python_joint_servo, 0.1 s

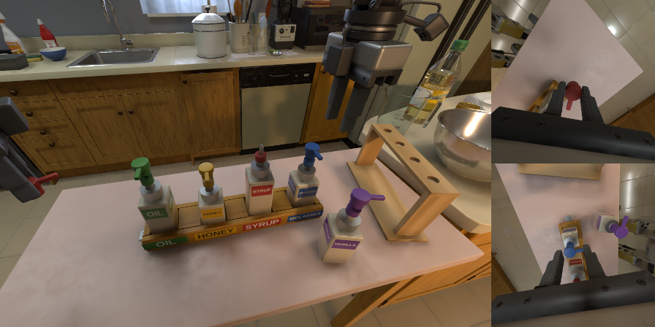R joints 138 50 -120 103 -60 93 133, 405 -245 256, 0 0 -100, -100 -5 0, 34. L joints 125 57 -107 112 -68 95 -8, 385 244 215, 0 0 -100, 87 49 0, 26. Torso joints 402. Base. Camera 123 -18 424, 75 -16 -64, -21 -98 0
right.servo_j([2.416, 0.875, -2.097, 1.805, -1.040, 1.617, 2.326])
right.gripper.move(0.034)
left.servo_j([2.178, 0.999, -1.865, 1.961, -1.193, 1.661, -0.131])
left.gripper.move(0.026)
torso.move(0.402)
base.move(0.000, 0.000, 0.000)

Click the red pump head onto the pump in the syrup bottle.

right.servo_j([2.431, 0.985, -2.119, 1.810, -1.098, 1.667, 2.243])
left.servo_j([2.145, 0.827, -1.775, 1.905, -1.138, 1.661, -0.336])
left.gripper.move(0.018)
